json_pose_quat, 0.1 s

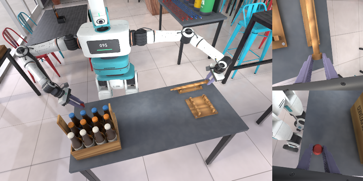R 325 -223 58, -8 52 -85, 99 13 -1, 30. L 153 746 65, -32 -6 -94, -93 -19 33, 31. Base. Camera 1031 239 936, -68 -5 -73, 1 100 -7
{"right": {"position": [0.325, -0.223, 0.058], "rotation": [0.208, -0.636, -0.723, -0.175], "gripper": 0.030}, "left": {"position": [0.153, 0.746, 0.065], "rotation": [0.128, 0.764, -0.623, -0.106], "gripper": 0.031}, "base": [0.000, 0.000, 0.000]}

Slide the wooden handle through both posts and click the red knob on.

{"right": {"position": [0.347, -0.226, 0.077], "rotation": [0.241, -0.679, -0.666, -0.194], "gripper": 0.021}, "left": {"position": [0.181, 0.712, 0.091], "rotation": [0.118, 0.766, -0.624, -0.099], "gripper": 0.000}}
